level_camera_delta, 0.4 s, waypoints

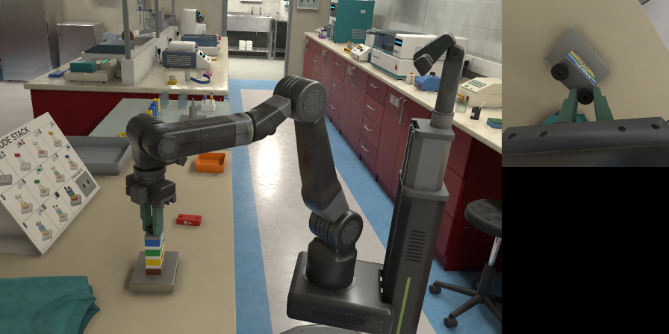R -202 516 906, 0 100 0, 82 0 -57, 23. Base. Camera 664, 2 37 93, 100 -4 0

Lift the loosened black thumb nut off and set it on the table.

R500500500499403500495 B500500500
